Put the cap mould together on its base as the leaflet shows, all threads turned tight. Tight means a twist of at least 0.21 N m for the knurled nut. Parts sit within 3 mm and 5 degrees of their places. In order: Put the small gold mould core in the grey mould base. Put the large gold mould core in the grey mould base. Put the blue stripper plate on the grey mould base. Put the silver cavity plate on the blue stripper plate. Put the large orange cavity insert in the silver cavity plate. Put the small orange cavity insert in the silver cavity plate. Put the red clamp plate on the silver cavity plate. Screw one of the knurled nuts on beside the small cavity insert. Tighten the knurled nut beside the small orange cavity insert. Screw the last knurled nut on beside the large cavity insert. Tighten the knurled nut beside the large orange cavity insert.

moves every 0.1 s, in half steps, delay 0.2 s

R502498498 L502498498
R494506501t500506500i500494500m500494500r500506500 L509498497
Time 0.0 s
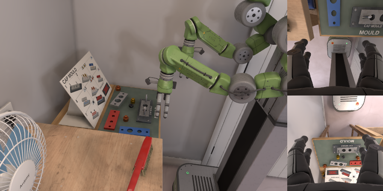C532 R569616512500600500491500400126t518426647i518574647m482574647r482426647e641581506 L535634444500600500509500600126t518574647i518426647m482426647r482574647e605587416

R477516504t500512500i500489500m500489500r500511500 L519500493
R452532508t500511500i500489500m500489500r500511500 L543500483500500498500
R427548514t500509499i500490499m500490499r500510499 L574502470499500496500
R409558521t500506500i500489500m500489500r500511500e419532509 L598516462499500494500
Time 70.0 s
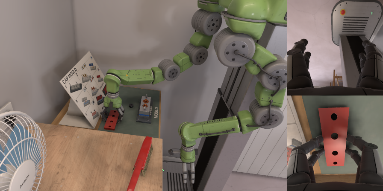C532 R474677466500600500600500492050t518466647i518532647m482532646r482466646e545609494 L575707414517599499505500600126t518574647i518426647m482426647r482574647e628604402

R529456519
R566416542
R603386562
R625394576e617476550 Le500502500
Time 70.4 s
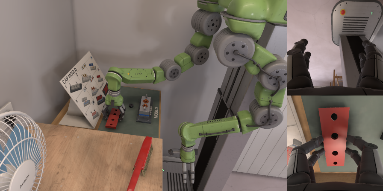C532 R477673468500600500600500492049t518467646i518532646m482532646r482467646e549609496 L575707414517598499505500600126t518574647i518426647m482426647r482574647e628604402

R633428579
R629470578
R616502572
R580516552
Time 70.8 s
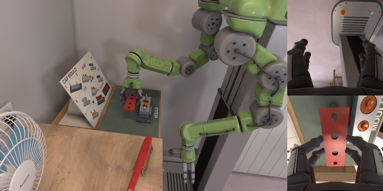C532 R501653482498600499600501492049t518467646i518532646m482532646r482467646e573606506 L575707414517599499505500600126t518574647i518426647m482426647r482574647e628604402

R546520528
R520514512
hold
hold
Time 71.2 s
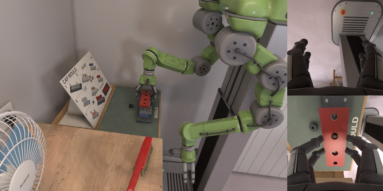C532 R519655493499600499600501492049t518467646i518532646m482532646r482467646e592606512 L575707414517599499505500600126t518574647i518426647m482426647r482574647e628604402

hold
R498502502500502500500
R498506502
R498512502500502500500
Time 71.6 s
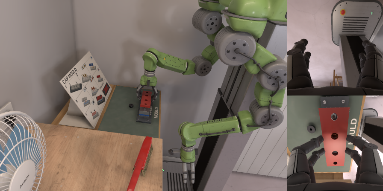C532 R520656494500600500600500492049t518467646i518532646m482532646r482467646e593606512 L575707414517599499505500600126t518574647i518426647m482426647r482574647e628604402

R498516500
R500520500
R502522500
R500520502
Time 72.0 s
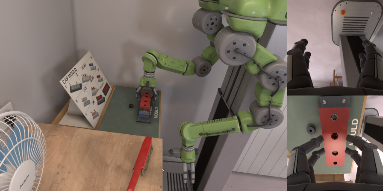C532 R519658494500600500600500490049t518467646i518532646m482532646r482467646e593608512 L575707414517599499505500600126t518574647i518426647m482426647r482574647e628604402

R500518500
hold
R500504500
hold
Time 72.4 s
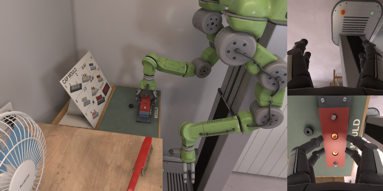C532 R519663494500600500600500491049t518467646i518532646m482532646r482467646e593610512 L575707414517599499505500600126t518574647i518426647m482426647r482574647e628604402

hold
Rt500515496i500477494m500477494r500522494
R500498500t500501500i500499500m500499500r500501500
R500488502t500499500i500501500m500501500r500499500
R498476502t500499500i500501500m500501500r500499500
R500480500t500499500i500501500m500501500r500499500
Rt500497500i500504500m500504500r500497500
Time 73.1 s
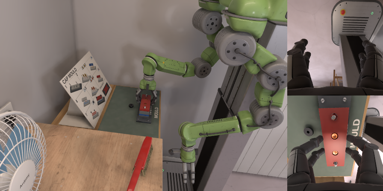C532 R519661494500600500600500491054t518465647i518535647m482535647r482465646e593609512 L575707414517599499505500600126t518574647i518426647m482426647r482574647e628604402

Rt500496500i500505500m500505500r500496500
hold
R498496502500498500500t500503500i500496500m500497500r500503500
R494484501500490500500t500510500i500490500m500490500r500510500
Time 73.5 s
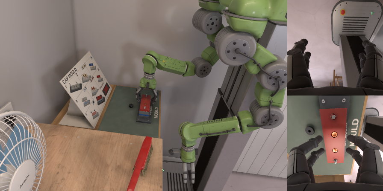C532 R519660494500600500600500491060t518462646i518538647m482538646r482462646e593608512 L575707414517599499505500600126t518574647i518426647m482426647r482574647e628604402

R489474504500476500500t500512500i500488500m500488500r500512500
R476480508500444500500t500512500i500488500m500488500r500512500
R465492512500416498500t500505500i500496500m500496500r500504500
R457498515500398500500t500508498i500488497m500489497r500511497
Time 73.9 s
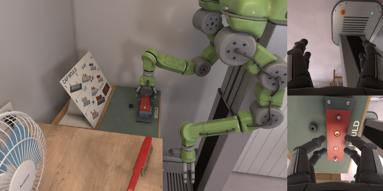C532 R518656494500600500600500504041t518472647i518529647m482529647r482471647e592607512 L575707414517599499505500600126t518574647i518426647m482426647r482574647e628604402

R453498514500392500500t500502500i500497500m500498500r500502500
R453502516500388500500t500503500i500496500m500496500r500504500
R453512516500388502500t500505499i500492498m500492499r500507499
R457544515500392502500t500517494i500476490m500476491r500524491
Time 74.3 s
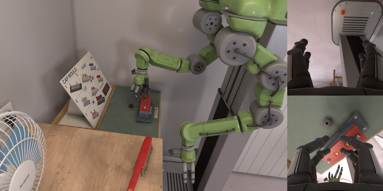C532 R508656497501600500571499571025t518479646i518520646m482521646r482479646e584603510 L575707414517599499505500600126t518574647i518426647m482426647r482574647e628604402

R461572514500402502500t500501500i500499500m500499500r500501500
R472572509500430502500t500495502i500508503m500507503r500493503
R483552505500460502500
R493528503500482502500
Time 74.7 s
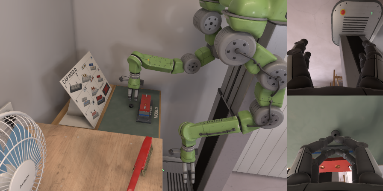C532 R500666501501600500504500600006t518487644i518509643m482510643r482489643e576603509 L575707414517599499505500600126t518574647i518426647m482426647r482574647e628604402

Ri500503501
hold
Rm500501500
R500502500t500502500i500497500m500497500r500503500
